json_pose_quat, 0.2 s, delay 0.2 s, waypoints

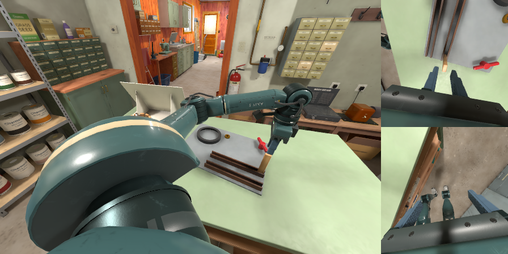R 379 -171 1079, 0 0 -100, 0 -100 0, 110. L 513 276 1021, -1 0 -100, 81 58 0, 30. Base. Head 63 35. Camera 70 78 1388, 37 72 -58, 89 -46 0
{"right": {"position": [0.379, -0.171, 1.079], "rotation": [0.000, 1.000, 0.000, 0.000], "gripper": 0.110}, "left": {"position": [0.513, 0.276, 1.021], "rotation": [0.004, -0.457, -0.890, 0.000], "gripper": 0.030}, "base": [0.000, 0.000, 0.000], "head": [1.095, 0.618]}

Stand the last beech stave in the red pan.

{"left": {"position": [0.516, 0.274, 1.009], "rotation": [0.001, -0.454, -0.891, 0.001]}, "base": [-0.001, 0.000, 0.000], "head": [1.084, 0.617]}
